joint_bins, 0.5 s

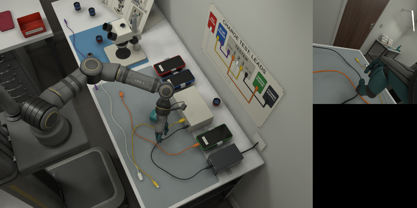R joints -35 95 -81 77 45 80 115, 469 -181 98, 3 -28 -96, -80 -58 14, 10, tips 15 23 90, 15 56 91, 5 37 62. Torso joints 584. Base. Camera 215 -637 1300, 22 45 -87, 90 -43 0

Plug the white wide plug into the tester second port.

143 122 133 156 141 143 153 33 128 128 128 128 128 128 128 128 128 128 128 128 128
